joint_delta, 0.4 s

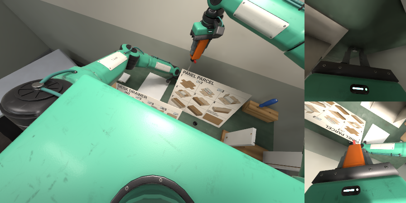R joints 93 10 -84 82 92 -97 -145, 603 43 421, 0 -1 -100, -61 79 0, 42. L joints 66 16 -110 55 115 -20 139, 717 31 16, 30 -55 -78, 87 49 -1, 26. Torso joints 784. Base. Head 28 65. Camera 111 30 772, 37 20 -91, 48 -88 0

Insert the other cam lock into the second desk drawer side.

R501500501500500499500490 L516505482519490504529492 B500500500 E501500
